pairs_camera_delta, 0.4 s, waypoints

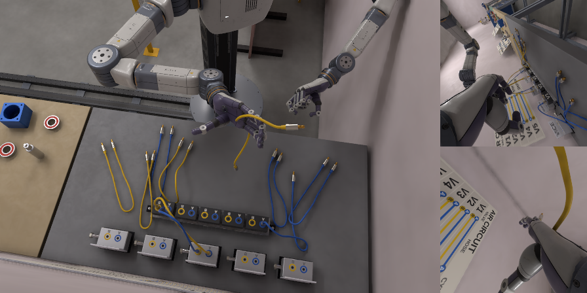R 13 -13 778, -32 68 -66, 95 18 -27, 96, tips 15 -36 107, 21 129 108, 4 130 109, -13 130 105, -30 125 84. L 285 -103 1130, -15 98 -12, 99 15 -7, 24, tips 16 -20 107, 17 -75 108, 6 -43 74, -10 -40 66, -21 -39 60. Base. Camera 1184, -1 -38 -92

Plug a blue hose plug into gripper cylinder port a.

R: position x=+0 y=+0 z=+0 rotation rx=+0.1 ry=+0.0 rz=+0.0 thumb thumb_x=+0 thumb_y=+0 thumb_z=+0 index index_x=+0 index_y=+1 index_z=-1 little little_x=+0 little_y=-1 little_z=+1 | L: position x=+0 y=+0 z=+0 grip=+1 thumb thumb_x=+0 thumb_y=+0 thumb_z=+0 index index_x=+0 index_y=+1 index_z=+0 middle middle_x=+0 middle_y=+0 middle_z=+0 ring ring_x=+0 ring_y=+0 ring_z=+0 little little_x=+0 little_y=+0 little_z=+0
